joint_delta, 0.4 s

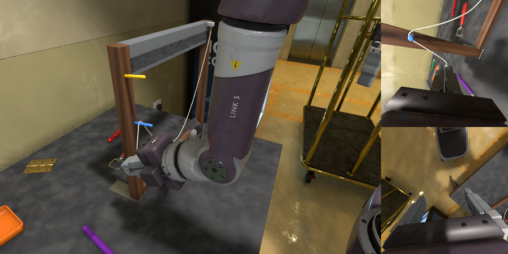R joints -7 -3 -2 130 0 55 7, 312 -158 1125, 0 0 -100, 0 100 0, 94. L joints 32 16 46 115 1 -57 96, 435 422 971, 73 46 -51, -37 -36 -86, 10. Torso joints 733. Camera 76 493 1296, 73 -42 -54, -48 -88 4

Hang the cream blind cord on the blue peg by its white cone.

R500501500500500500500500 L485604530422497481667490
